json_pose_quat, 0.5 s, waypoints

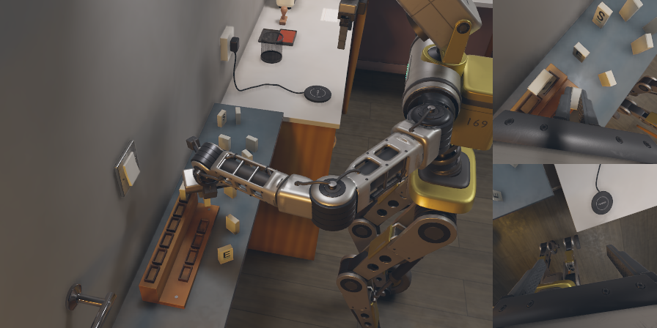R 299 -220 281, 0 0 -100, 0 -100 0, 110. L 533 331 82, 23 -36 -91, -84 -54 0, 14. Camera 171 1117 983, 22 -70 -68, -95 -31 1
{"right": {"position": [0.299, -0.220, 0.281], "rotation": [0.000, 1.000, 0.000, 0.000], "gripper": 0.110}, "left": {"position": [0.533, 0.331, 0.082], "rotation": [0.105, 0.856, -0.470, 0.189], "gripper": 0.014}}

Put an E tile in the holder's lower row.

{"right": {"position": [0.299, -0.221, 0.281], "rotation": [0.000, 1.000, 0.001, 0.000]}, "left": {"position": [0.522, 0.391, 0.068], "rotation": [0.144, 0.725, -0.654, 0.159], "gripper": 0.007}}
